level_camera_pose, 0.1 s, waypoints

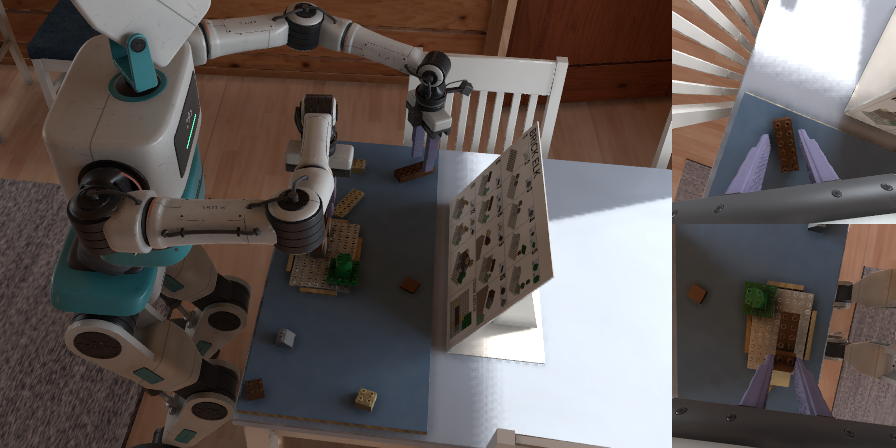R -25 1100 1075, 0 100 0, -99 0 14, 31. L 217 1171 1310, 0 100 0, 40 0 -92, 46. Base. Camera 1224, 1 73 68, 100 -1 0
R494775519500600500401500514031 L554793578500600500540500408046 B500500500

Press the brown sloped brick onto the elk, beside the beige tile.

R494776519500600500401500513000
